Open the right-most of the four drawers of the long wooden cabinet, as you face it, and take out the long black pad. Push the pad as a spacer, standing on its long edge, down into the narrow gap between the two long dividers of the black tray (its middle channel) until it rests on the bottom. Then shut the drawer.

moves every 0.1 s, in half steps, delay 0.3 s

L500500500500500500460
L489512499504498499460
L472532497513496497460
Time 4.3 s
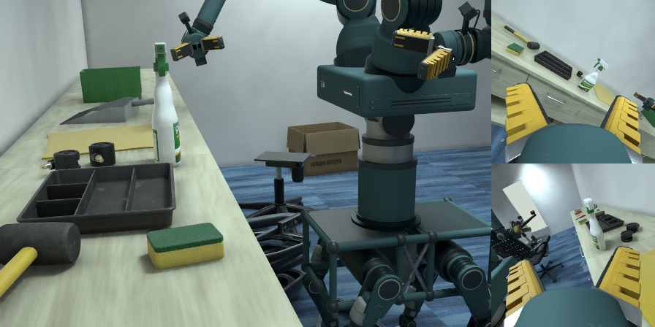C514 R466522649511507401403521490087e507451717 L574521527401507485483459590087e616434535

L453554497525494495500
L438570496531490493460
L432578499532490492480
L432580501534490491500
L430580503534488491500
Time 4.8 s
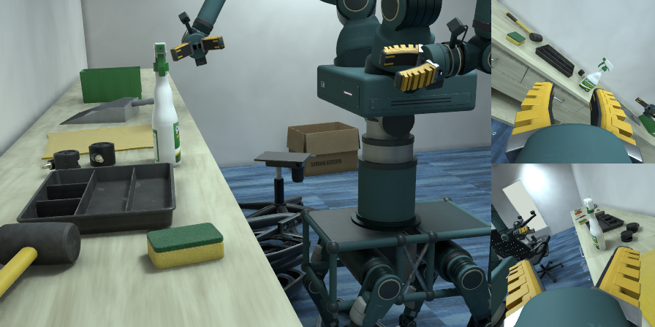C514 R466522649511507401403521491087e508451717 L565532526402512482478446581049e615442527

L429580504534488491500
L430580506534488491500
L431580510534490491500e461572465
L430580513534490491500e462572469
L432578511532488489500
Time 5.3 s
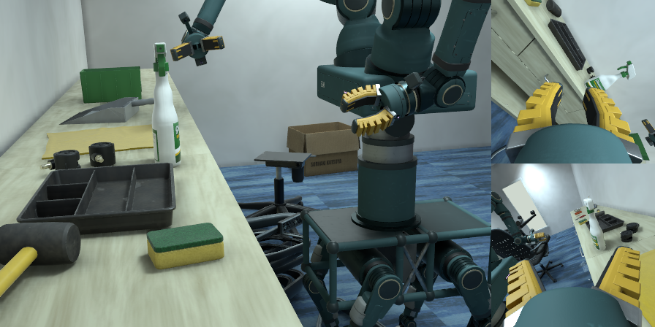C514 R466522649511507401403521491087e508451717 L546554527406525478466426558033e606461514

L430576513532488489500
L429576514534488491500
L430574513531488490500
L429574514531488490500
L428572512532486489500
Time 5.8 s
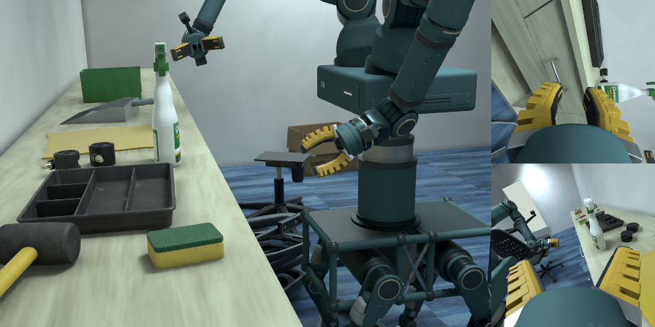C514 R466522649511507401403521491087e508451717 L526576530411540479455415528033e593482508

L425572509532486489500
L427566505528488490500
L430560500522490492500
L439546495513494494500
L450536492
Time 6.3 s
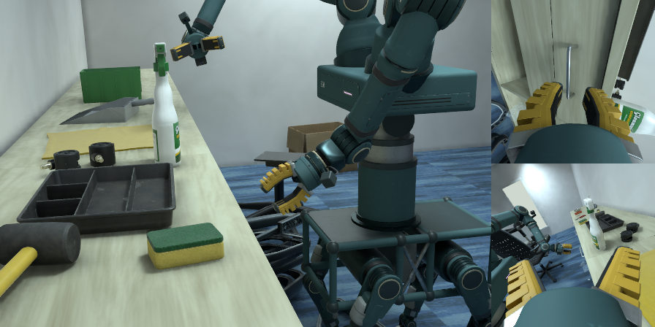C514 R466522649511507401403521491087e508451717 L506596533417553482447415497033e577499508

L457530491e479534509
L462526492500500500500e482534510
L474518493
hold
L499500498
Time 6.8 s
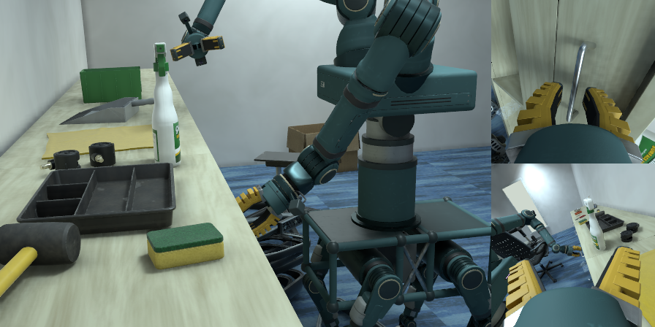C514 R466522649511507401403521491087e508451717 L492606531419556483445417490033e569508511

hold
L500500500500500500467
hold
hold
hold
hold
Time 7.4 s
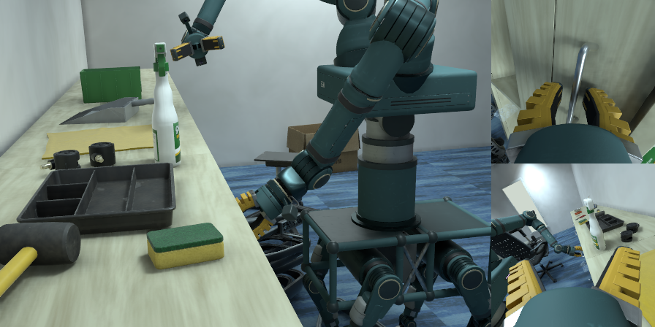C514 R466522649511507401403521490087e508451717 L490607531419556483445417490033e568509512

hold
hold
L515502503
L539502507
L571504512
